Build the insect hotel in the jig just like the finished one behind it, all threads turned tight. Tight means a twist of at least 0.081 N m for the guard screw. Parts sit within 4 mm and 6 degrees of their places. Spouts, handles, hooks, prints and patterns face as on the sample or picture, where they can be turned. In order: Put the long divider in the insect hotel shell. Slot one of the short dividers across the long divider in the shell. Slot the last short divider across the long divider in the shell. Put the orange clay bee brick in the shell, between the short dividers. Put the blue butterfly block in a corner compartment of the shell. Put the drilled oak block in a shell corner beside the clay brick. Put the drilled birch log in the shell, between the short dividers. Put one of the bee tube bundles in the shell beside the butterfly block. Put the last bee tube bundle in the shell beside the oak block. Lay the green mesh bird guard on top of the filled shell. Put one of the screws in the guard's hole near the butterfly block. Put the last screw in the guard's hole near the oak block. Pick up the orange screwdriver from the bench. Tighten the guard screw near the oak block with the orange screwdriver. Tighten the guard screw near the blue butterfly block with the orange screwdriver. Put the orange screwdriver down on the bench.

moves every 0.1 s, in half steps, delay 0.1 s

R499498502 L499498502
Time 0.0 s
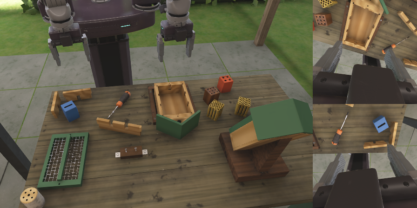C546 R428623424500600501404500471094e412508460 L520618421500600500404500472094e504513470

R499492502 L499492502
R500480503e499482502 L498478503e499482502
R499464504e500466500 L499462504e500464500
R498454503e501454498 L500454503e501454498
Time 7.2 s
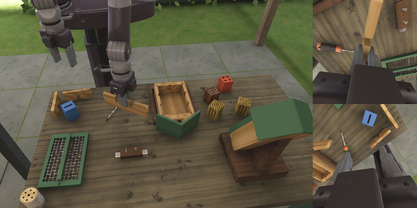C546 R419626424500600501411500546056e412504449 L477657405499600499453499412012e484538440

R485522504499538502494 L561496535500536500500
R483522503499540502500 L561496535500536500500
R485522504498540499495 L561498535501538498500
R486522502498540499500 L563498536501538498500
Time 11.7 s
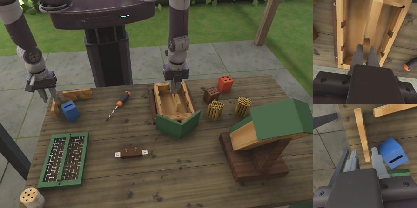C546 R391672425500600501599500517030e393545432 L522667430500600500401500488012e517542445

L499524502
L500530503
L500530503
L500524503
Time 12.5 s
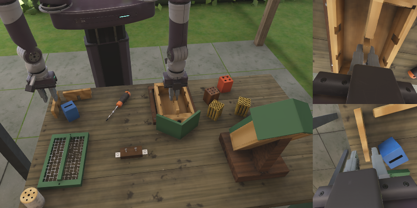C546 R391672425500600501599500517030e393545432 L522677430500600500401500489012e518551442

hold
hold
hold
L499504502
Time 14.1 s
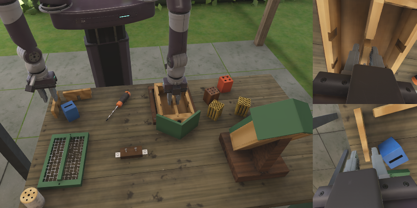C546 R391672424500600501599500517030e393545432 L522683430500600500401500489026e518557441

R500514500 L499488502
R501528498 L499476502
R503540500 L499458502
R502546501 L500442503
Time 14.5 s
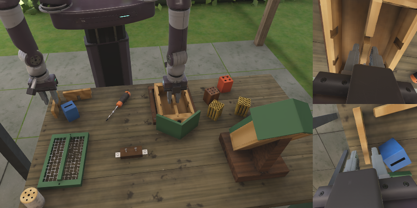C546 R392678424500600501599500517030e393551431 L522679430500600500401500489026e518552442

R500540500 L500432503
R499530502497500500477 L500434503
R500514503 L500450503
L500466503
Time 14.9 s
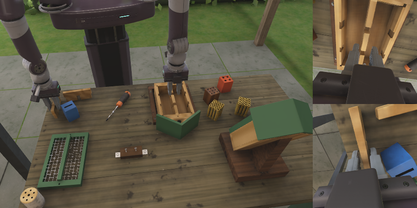C546 R392685424500600501599500517012e393558432 L522666430500600500401500489026e517540446

hold
L499494502
hold
hold
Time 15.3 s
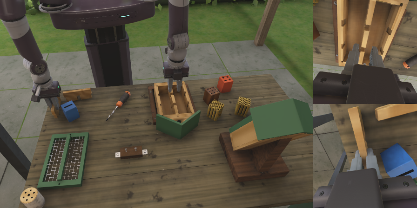C546 R392685424500600500599500517012e393558432 L522664430500600500401500489026e516538446

hold
hold
R499488502
R499476502
R499454502
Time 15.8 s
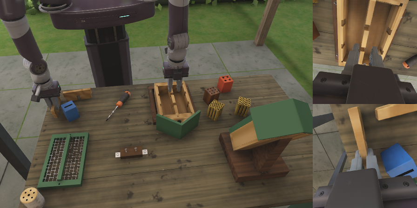C546 R391683424500600500599500517012e393556433 L522664430500600500401500489026e516538446

R500436503
R500424503
R500422503
R500422503
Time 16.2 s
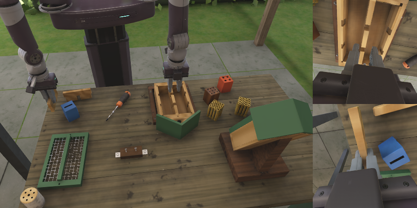C546 R391672424500600500599500517012e393545433 L522664430500600500401500489026e516538446

R500428503501500498500
R499446504
R499466504
R500484503
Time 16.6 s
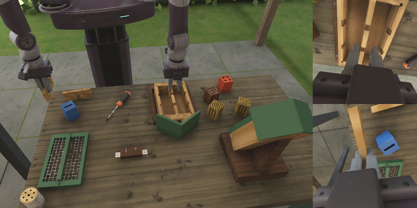C546 R391657424500600500599500517012e393529433 L522664430500600500401500489026e516538446

hold
hold
hold
B500501500
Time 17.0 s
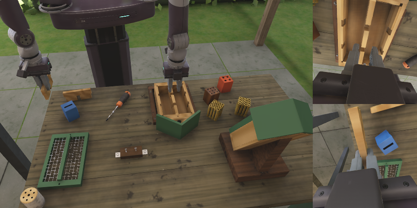C546 R391656424500600500599500517012e393529433 L522664430500600500401500489026e516538446

B496508502
R500498503 B490522504
B484536507
B480545509
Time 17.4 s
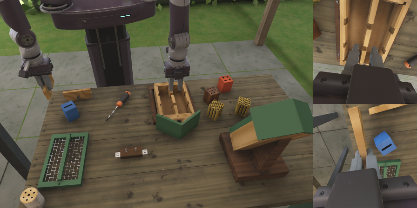C546 R395656427501600501598499517012e400529439 L526664434501600501401501488026e524538453

B478548510
B480543508
B485533506
B492518504
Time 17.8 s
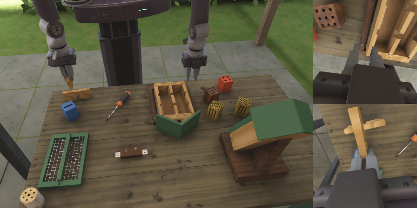C546 R416655441500600500598500520012e417529450 L546664452499600500401499486026e540538468

hold
hold
hold
hold
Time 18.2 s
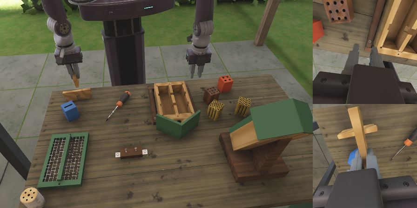C546 R416656441501600500598499520012e418529451 L547664453500600500401500485026e541538469

hold
hold
hold
hold
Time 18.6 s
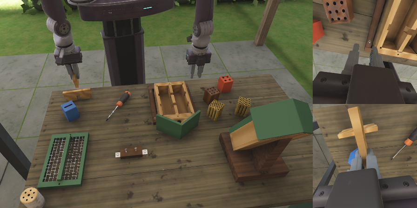C546 R417655442500600500598500520012e418529451 L548664453500600500401500485026e541538469

hold
hold
R513496502500494500500 L511498506500500500506
R529496501500486500500 L523498509500498500526
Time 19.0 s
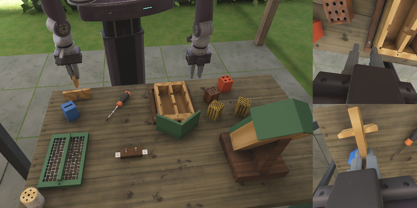C546 R417656442500600500598500521012e419529451 L547664453500600500401500485026e541538469

R553496499500476500500 L547500514500496500500
R572494496500468500500 L567500517500494500520
R585492496498464499500 L583502522500492500500
R588492495500462497500 L594504525500492500506
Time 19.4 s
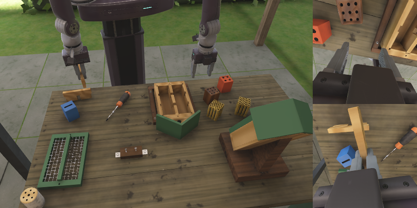C546 R429655441499600500592501539012e431528449 L558664456500600500402500482072e551539473

R586492494500460497500 L596506529500492500500
R588492493501460498500 L594508527498492499500
R590494489501462498500 L585510523500494497500
R591496488501462498500 L573510519501494498500
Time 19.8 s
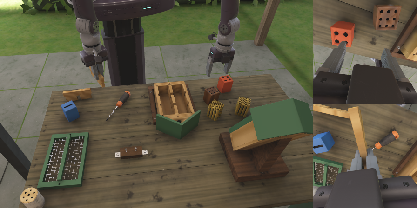C546 R447654439499600500578500563012e447527447 L578666461499600500403499476078e563543480

R586496489500466497500 L549506514
R578496488500470497500 L528502509
R568496488500474497500 L514500505500498497500
R552498491501480498500
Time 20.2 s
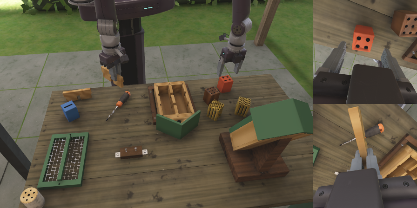C546 R465654437500600500560500580012e461527445 L588668463499600500403499474078e568546482

R540500493501484498500 L499498502
R535500493500486500500
R532498494499488502500
R535498493499488502500
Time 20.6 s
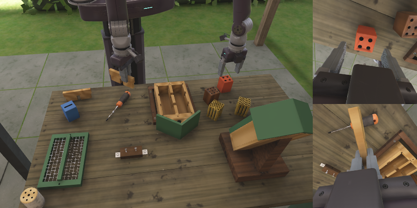C546 R474654436501600500551499586012e466528445 L588668463500600500404500474078e568546482

R558498488499480502500
R585500483499470502500
R601504480500464500500
R605504478501464498500
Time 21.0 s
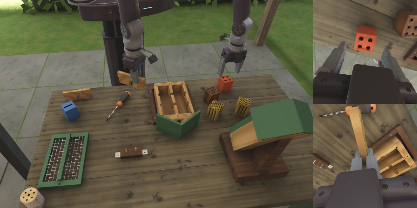C546 R488654432499600500535500594012e474531449 L588668463500600500404500474078e568546482

R607504477500466497500
R607504477500466497500
R607506477500464497500
R607508477500466497500
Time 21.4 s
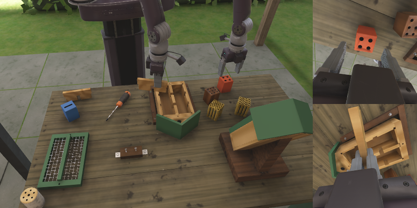C546 R511656427499600500510500599012e483541452 L588668463500600500404500474078e568546482

R587520483500470497500
R564534488500476497500
R536538492500486497500
R517534497500492497500
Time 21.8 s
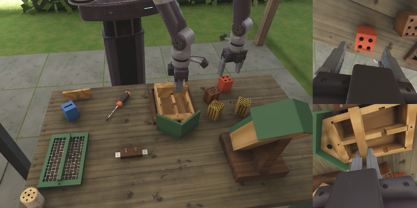C546 R528661424499600500490499600012e489555453 L588668463500600500404500474078e567546482

R506520499
hold
hold
hold
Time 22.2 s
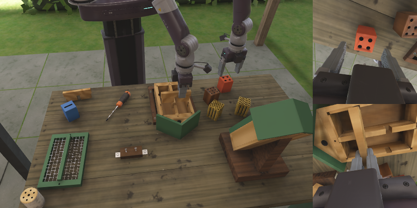C546 R529665423500600500488500599012e489558453 L588668463500600500404500474078e568546482

hold
R496498502
R494498501 L494498501
hold
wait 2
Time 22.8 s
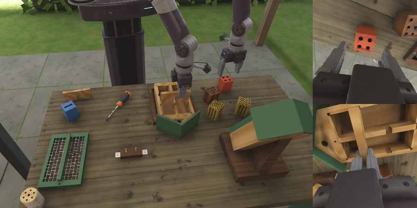C546 R529665423500600500488500599012e489558453 L588668463500600500404500474078e567546482

R497502500
R497508500499498502500
R497514500
R497518500
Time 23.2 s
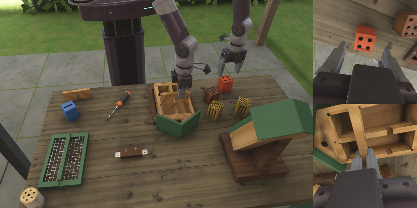C546 R529667423499600500487500599012e489560453 L588668463500600500404500474078e567546482

R496524499
R497526500
R496524502
R496522502
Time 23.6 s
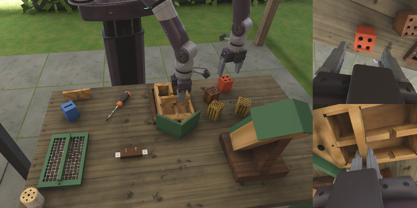C546 R529672423499600500487500599012e490565452 L588668463500600500404500474078e567546482

R496514502
hold
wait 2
R496502502
R496504502
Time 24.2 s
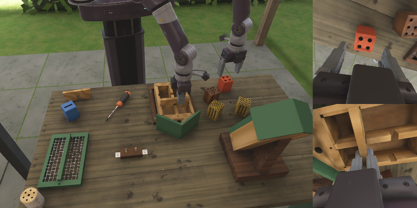C546 R529674423500600500487500599012e490567452 L588668463500600500404500474078e567546482

R496510502
R496514502
R496516502
R497514500
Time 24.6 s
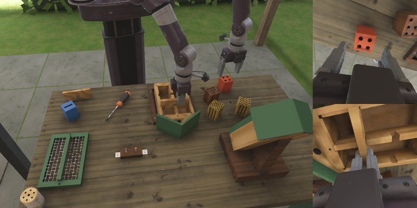C546 R529676423499600500487500599012e490569452 L588668463500600500404500474078e567546482

R496514502500500497500
L497496500
hold
hold
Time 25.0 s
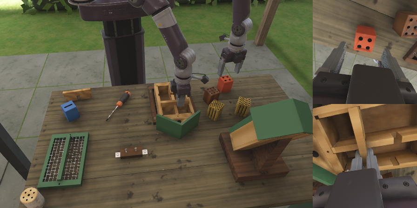C546 R529678423500600500488500599012e490570452 L588668463500600500404500474078e567546482

R496506502
R496512502
R496520502
R496522502
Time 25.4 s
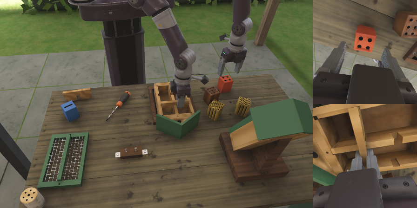C546 R529679423500600499487501599012e490573452 L588668463500600500404500474078e567546482

R496520502
R497514500
R497508500
hold
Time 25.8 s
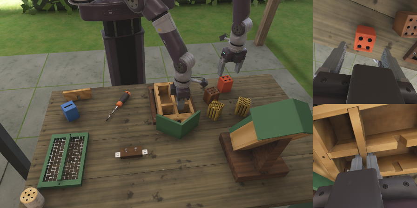C546 R529682423500600500487500599012e489576452 L588668463500600500404500474078e567546482

hold
R497504500
R496502502
hold
hold
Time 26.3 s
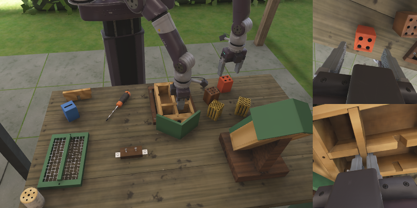C546 R529682423500600500488500599012e489575452 L588668463500600500404500474078e567546482

hold
R496502502500500500514
hold
hold
